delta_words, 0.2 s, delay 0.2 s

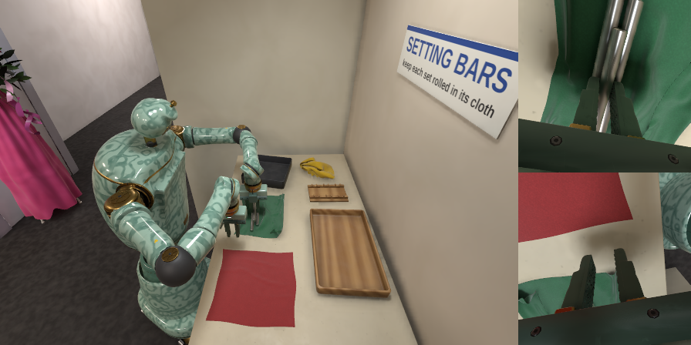R -135 719 648, -1 100 0, -100 -1 10, 23. L -60 758 814, -1 100 0, 100 1 -4, 14. Base. Camera 786, -3 57 82, 100 5 0

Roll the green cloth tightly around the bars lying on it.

R tipaway 0 L up 1 tipaway 0 close 5 B500500500
